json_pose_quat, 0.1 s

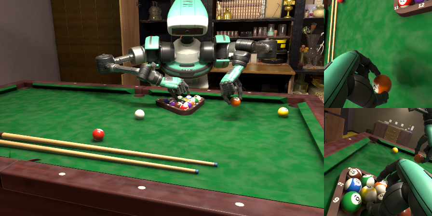R 498 -31 58, -30 43 -85, 23 90 37, 32, tips 14 14 124, 15 78 125, 7 44 65, -10 41 57, -22 41 52. L 701 182 91, 11 30 -95, -34 91 24, 23, tips 15 -20 124, 15 -71 126, 6 -45 63, -10 -42 57, -22 -41 51. Base. Camera 1824 -43 396, -95 -6 -29, -6 100 -2
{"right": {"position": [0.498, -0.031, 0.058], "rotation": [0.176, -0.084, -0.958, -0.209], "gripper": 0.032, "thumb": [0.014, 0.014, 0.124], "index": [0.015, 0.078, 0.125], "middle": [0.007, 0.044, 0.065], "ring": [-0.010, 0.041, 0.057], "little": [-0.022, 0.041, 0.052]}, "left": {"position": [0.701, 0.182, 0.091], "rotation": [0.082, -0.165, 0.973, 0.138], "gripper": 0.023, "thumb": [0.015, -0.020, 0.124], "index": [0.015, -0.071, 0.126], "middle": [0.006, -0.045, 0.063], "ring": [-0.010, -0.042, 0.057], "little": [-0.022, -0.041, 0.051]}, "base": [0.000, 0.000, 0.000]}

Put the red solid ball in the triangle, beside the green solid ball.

{"right": {"position": [0.526, -0.057, 0.078], "rotation": [0.162, -0.146, -0.951, -0.220], "gripper": 0.037, "thumb": [0.014, 0.011, 0.124], "index": [0.015, 0.082, 0.125], "middle": [0.007, 0.043, 0.072], "ring": [-0.010, 0.040, 0.062], "little": [-0.021, 0.039, 0.058]}, "left": {"position": [0.672, 0.148, 0.091], "rotation": [0.091, -0.101, 0.982, 0.133], "gripper": 0.008, "thumb": [0.016, -0.034, 0.122], "index": [0.017, -0.056, 0.122], "ring": [-0.011, -0.043, 0.056]}}
